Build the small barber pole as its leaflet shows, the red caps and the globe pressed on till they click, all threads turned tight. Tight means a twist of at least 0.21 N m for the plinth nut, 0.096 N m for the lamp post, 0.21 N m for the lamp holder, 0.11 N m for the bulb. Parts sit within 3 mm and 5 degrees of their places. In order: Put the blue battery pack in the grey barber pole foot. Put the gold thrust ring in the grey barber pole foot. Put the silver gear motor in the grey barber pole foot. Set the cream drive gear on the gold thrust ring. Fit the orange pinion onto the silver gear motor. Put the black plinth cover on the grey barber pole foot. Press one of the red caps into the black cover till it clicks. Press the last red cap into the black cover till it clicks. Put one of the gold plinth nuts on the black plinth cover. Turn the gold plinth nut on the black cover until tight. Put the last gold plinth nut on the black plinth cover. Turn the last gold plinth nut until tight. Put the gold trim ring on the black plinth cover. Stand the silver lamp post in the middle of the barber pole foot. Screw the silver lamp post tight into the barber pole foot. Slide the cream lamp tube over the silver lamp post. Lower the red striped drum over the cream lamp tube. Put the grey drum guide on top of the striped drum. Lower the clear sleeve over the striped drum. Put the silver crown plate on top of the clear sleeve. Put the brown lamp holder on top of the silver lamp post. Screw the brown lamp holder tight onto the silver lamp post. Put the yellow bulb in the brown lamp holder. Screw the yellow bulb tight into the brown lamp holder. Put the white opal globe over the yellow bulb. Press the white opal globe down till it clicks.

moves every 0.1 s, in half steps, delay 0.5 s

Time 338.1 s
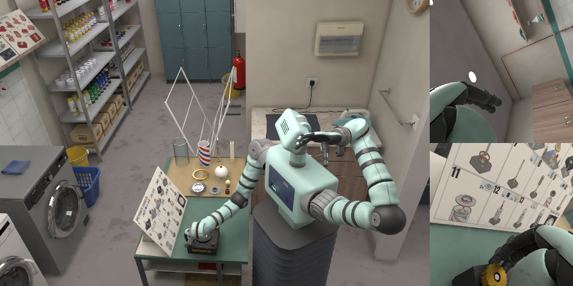C535 R445853532500600500447500585020t507522604i521554605m505556605e511813565 L561659453450521416581544462081t513510603i518411604m503410605e611691417

hold
hold
Rt516534483
Rt512527490i498486495m499488495
Rt504510498i500495499m499496499
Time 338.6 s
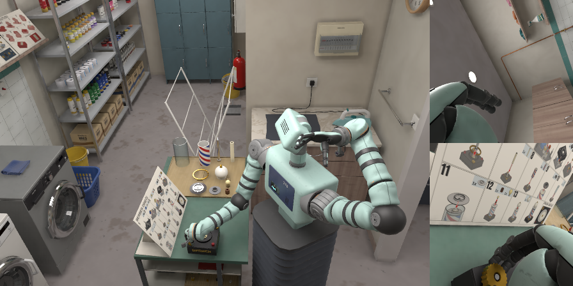C535 R445853532500600501456499590020t507522604i521554605m505556605e511812561 L561659453450521416581544462081t513510603i518411604m503410605e611691417

R498498500t499500500i501500500m500501500
Rt499499500i500501500m500501500
Rt500498500i500502500m500502500
R500498502t501498500i499502500m500502500
Rt501495500i500505500m500505500
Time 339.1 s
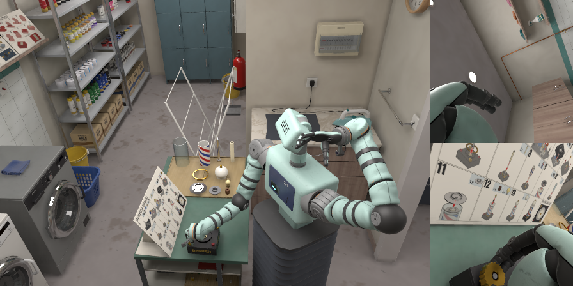C535 R446852532500600501457499590022t510521604i519555605m506556605e511812561 L562658453450521416581544462081t513510603i518411604m503410605e611691417

Rt503496500i500504500
Rt504499500i501502500m500502500
hold
Rt502502500
R502498502500498500500
R502498502500492500500t501501500
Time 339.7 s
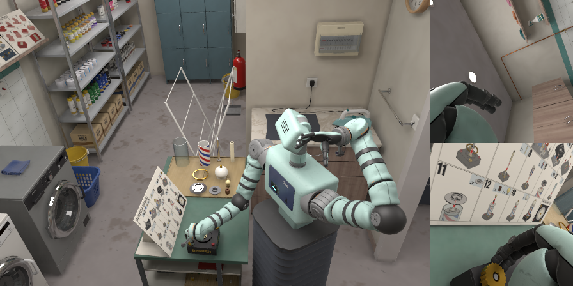C535 R445852532500600500457500590029t508518604i519559606m506559605e511812560 L561659453450521416581544462081t513510603i518411604m503410605e611691417

R500496502498470500500
R498496504498448500500
R500498504500438500500e483506587
R502498504500440500500
R502498504500462498500
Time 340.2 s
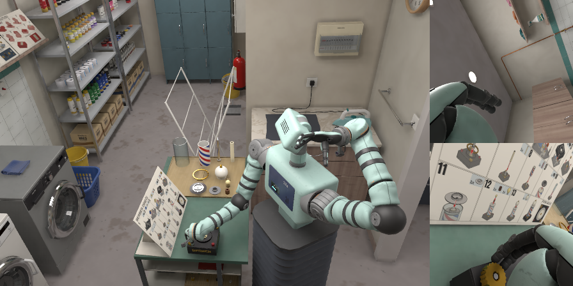C535 R445853532500600501456499590032t512517604i520561606m506562605e511812561 L561659453450521416581544462081t513510603i518411604m503410605e611691417

hold
R500498500498498500500
hold
R500498500500500500500
Rt500502500i500495499m500497500
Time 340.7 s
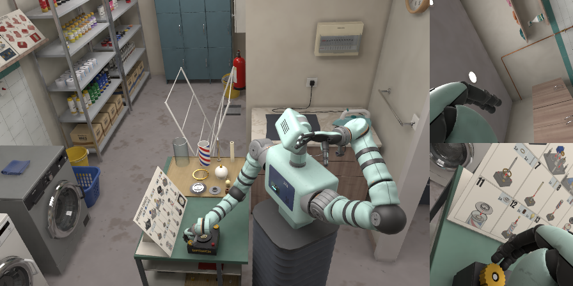C535 R445852533499600501420499560032t513517604i520561606m506562605e509813577 L561658453450521416581544462081t513510603i518411604m503410605e611691417

Rt500505500i500493499m500495500
R502498502i500494500
Rt500499500i500496500m500495500
Ri500501500m500497500
Rt501513497i499493498m499494498
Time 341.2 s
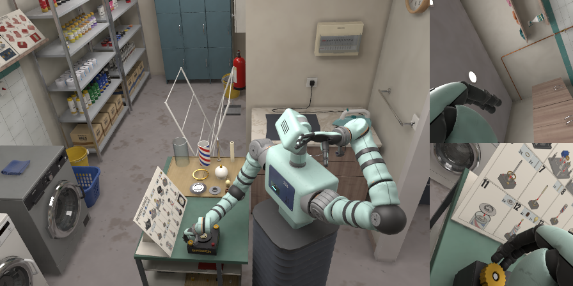C535 R445852532500600500419500558032t513517604i520561606m506562605e508813580 L561659453450521416581544462081t513510603i518411604m503410605e611691417

Rt502527492i498487496m499488495
Rt503531488i498484494m499486493
Rt502524492i498488496m499489495
Rt501525492i498487496m499488495
Ri497487496
hold
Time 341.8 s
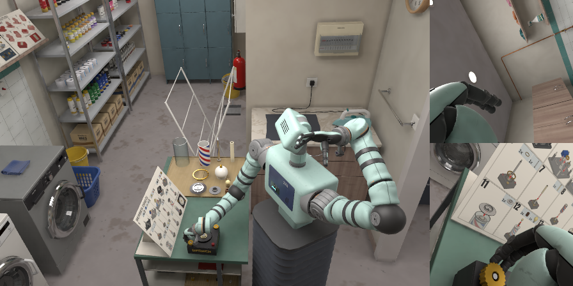C535 R445853532500600500419500558024t513520604i520556605m505556605e508813580 L561658453450521416581544462081t513510603i518411604m503410605e611691417

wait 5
R500498502500506500500
R500498502500512500500
R502496502500516500500
R502498502500518500500
R500498502500520500500t502526490i498485495m501488495
R502498502500520500500t503525491i498486495
R502496502500516500500i498487496
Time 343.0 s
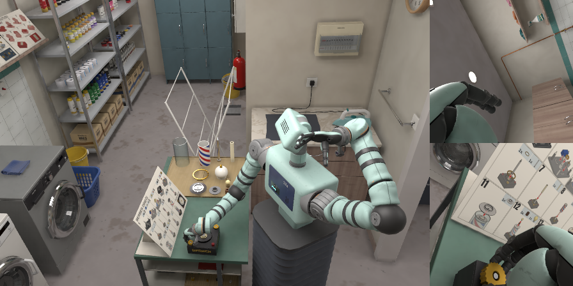C535 R445853532500600500420500560022t513521604i520555605m504556605e508813579 L561658453450521416581544462081t513510603i518411604m503410605e611691417

R502496502500510500500t505526490i497486495
R502498502500508500500t506529488i496485494m499485494e496498494
R502498502500510500500t507532486i496483493m499484493
R502496504500510500500t508533485i496482493m499483492
R502496504500508500500
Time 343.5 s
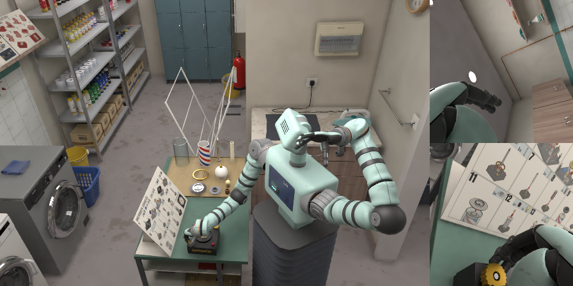C535 R445853532500600500431500573021t510522604i521555605m505556605e511814572 L561659453450521416581544462081t513510603i518411604m503410605e611691417

R502498504500508500500
R502498504500510500500
R502496502500510500500t510534484
R502496502500510500500
R504498504500508500500t512533484
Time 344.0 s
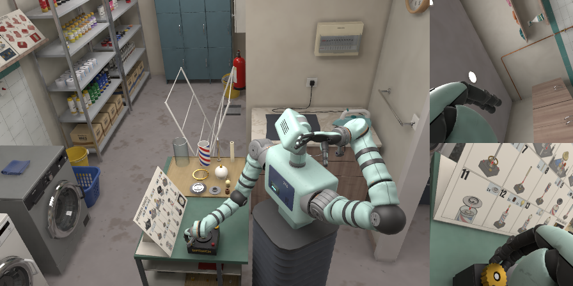C535 R445853532500600500438500579021t509522604i521554605m506556605e511813569 L561659453450521416581544462081t513510603i518411604m503410605e611691417

R504496504500508502500
R502496504500510500500
R502496502500510500500
R504496502500510500500t513534485
R504496504498510500500
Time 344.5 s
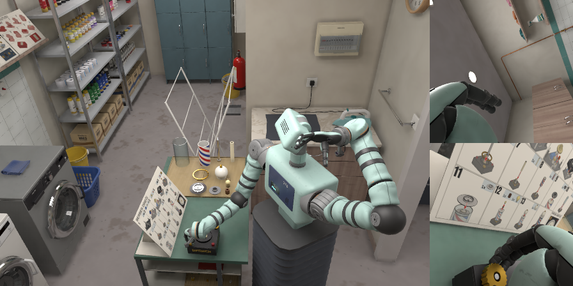C535 R445853532500600500445500583021t507522604i521554605m507557605e511813566 L561659453450521416581544462081t513510603i518411604m503410605e611691417

R502498504498510500500t514534484m498482492
R504498502500510500500
R504496502
R504496502500504500500t515534484i496482493
hold
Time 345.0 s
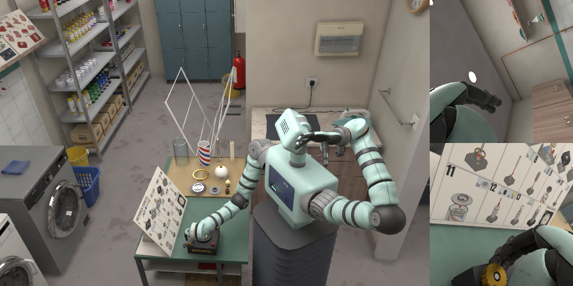C535 R445853532500600501451499587021t508522604i521554605m507557605e511812563 L561659453450521416581544462081t513510603i518411604m503410605e611691417

Rt516534484
R502496502t513527490i498485495m498486495
Rt503510498i500494499m499496499
Rt497500500i501500500m500502501
Rt497499500m500502500
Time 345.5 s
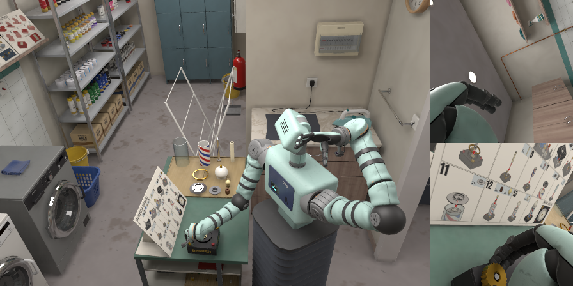C535 R445853532500600500456500590021t508522604i521554605m507557605e512812561 L561659453450521416581544462081t513510603i518411604m503410605e611691417

Rt499499499i500501499m501503499
Rt500498499i500502499m501503499
Rt501495500i500505500m500506500
Rt503493500i500509500m499508500
Rt504495500i500506500m498505500
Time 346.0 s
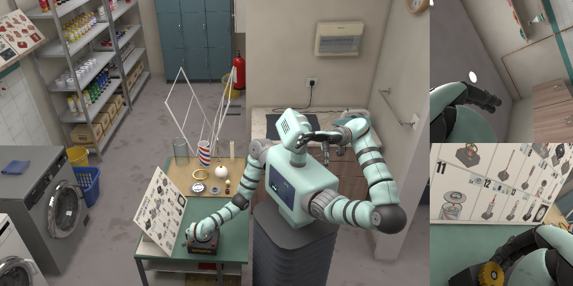C535 R446852533500600500457500590023t509520604i520556606m507556605e512812561 L562658453450521416581544462081t513510603i518411604m503410605e611691417

Rt504498501m499502500
hold
hold
Rm499499500
hold
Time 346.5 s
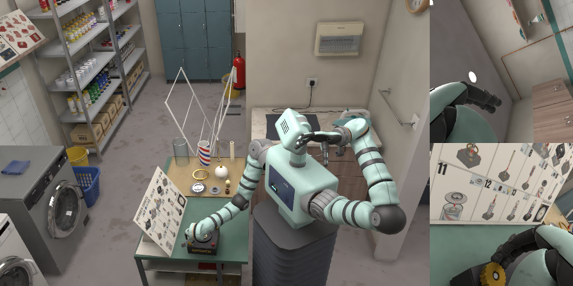C535 R446852532500600500457500590034t509516604i521561605m507563605e512812561 L561658453450521416581544462081t513510603i518411604m503410605e611691417

R500496502
R500488502e496498504
R500478502e496498504
R500462502e498498500
R502454504e498498496
R502460502e498498494
R500472502e498498494
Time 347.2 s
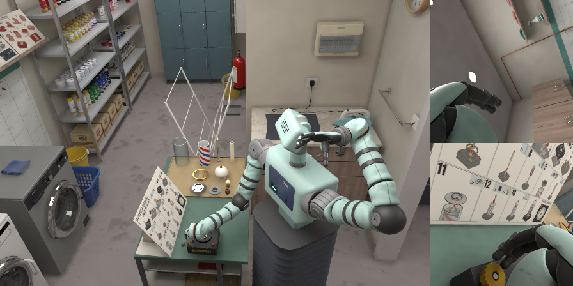C535 R446852532500600500457500590038t512514605i521565605m505564605e512812560 L561659453450521416581544462081t513510603i518411604m503410605e611691417

R500484502e498498496
hold
hold
hold
Rt500499500i500503500m500501500
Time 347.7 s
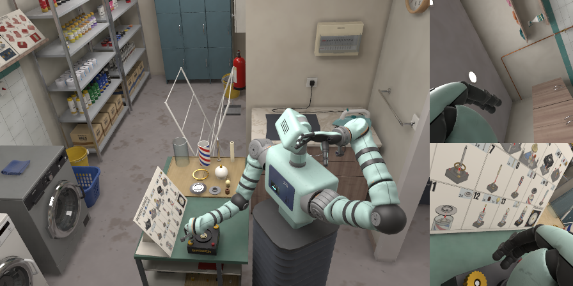C535 R446843532500600500457500590038t512514605i521565605m505564605e511811560 L561659453450521416581544462081t513510603i518411604m503410605e611691417

Rt500489500i499515499m500508500
Rt500472497i499531494m500524498
Rt499463490i497536489m499534493
Rt499466486i498532486m498537487
Rt500478486i498519489
Rm499514491
Rt501495495m500506496
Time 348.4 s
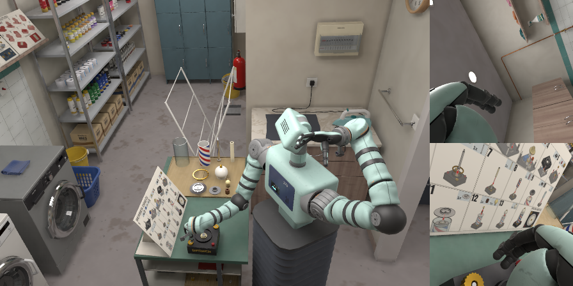C535 R446842532500600500457500590043t512512605i520568605m505566605e511811560 L561658453450521416581544462081t513510603i518411604m503410605e611691417

hold
B497498496
B490493482
B481486464
B473481450
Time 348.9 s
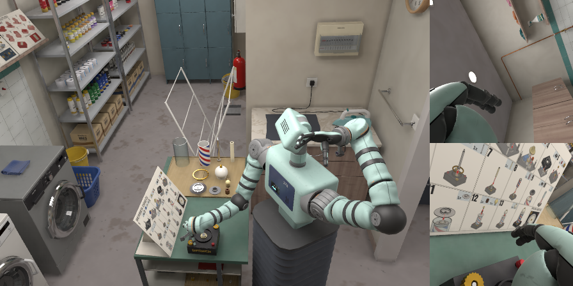C535 R446842532500600500457500590081t512470591i518609591m503608593e511811560 L561658453450521416581544462081t513510603i518411604m503410605e611691417

R506496514 B467478443
B466477441
B471479447
B478484460
B487492477
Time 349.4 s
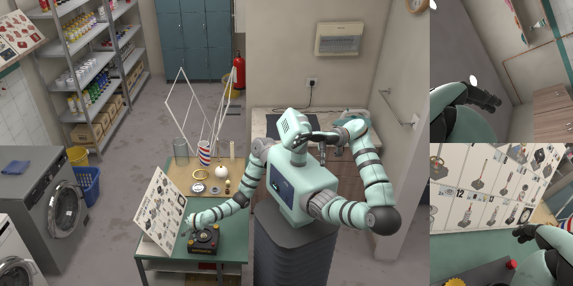C535 R448842542500600501462499593081t513469589i518610590m503611591e516811568 L558659455445522419579545458081t513510603i518411604m503410605e607690420

hold
hold
hold
hold
hold
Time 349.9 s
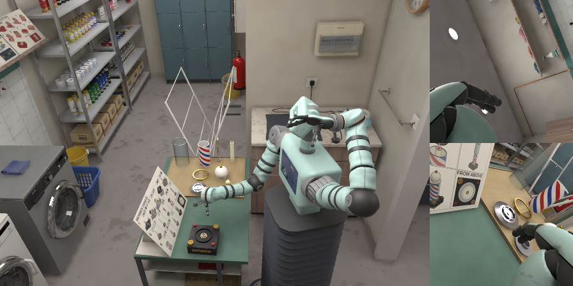C535 R466842586500600499481501598081t513469589i518610590m503611591e535811594 L559658482430520431569544443081t513510603i518411604m503410605e596691430

hold
hold
hold
hold
hold
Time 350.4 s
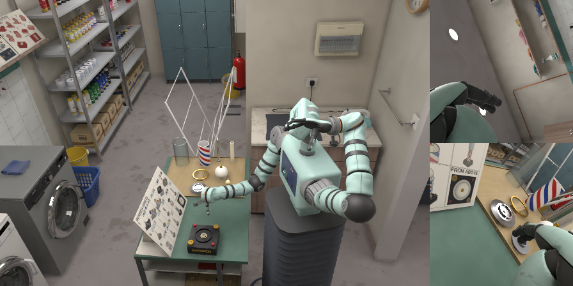C535 R465842585500600501482499598081t513469589i518610590m503611591e536811595 L555659477429522433569544442081t513510603i518411604m503410605e595691431

R497498513500496500500t500504504i500495504m500495504
R497500531500492500500t500505504i500494504m500497502e506506519
R494500559500488500500t500501501i500496502e508508545
R491500580500482502500t500503502i500496502m500498501e503508579
R488502595500476502500t500511506i500491505m500494502e504502603
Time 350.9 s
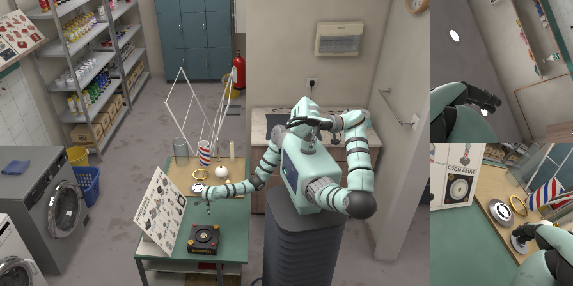C535 R466842586500600500482500598081t513469589i518610590m503611591e536811595 L557658479429521433568544442081t513510603i518411604m503410605e595691431

R486502603500474500500t500502501i500502499m500499500e505492616
R484502606500474500500t500508505i500495503m500496502e506482620
R484504606500474500500t500495497i500505497m500502500e509472619
R484502606500474502500t500496498e511462614
R484500606500474502500i500504498e515454605
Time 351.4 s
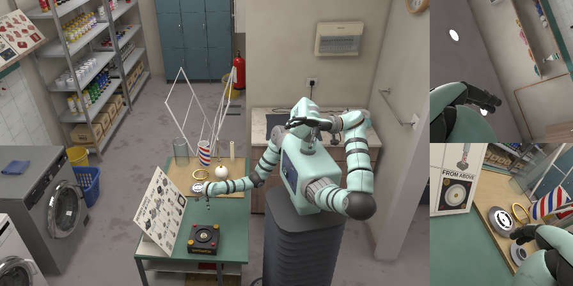C535 R464842597500600501473499596081t513472592i517605593m503607593e537813606 L557658479429521433568544442081t513510603i518411604m503410605e595691431

R486500605500474500500e516450595
R486500605500474500500e517446586
R486502603500474502500
R484502604500474502500
R484502606498474502500
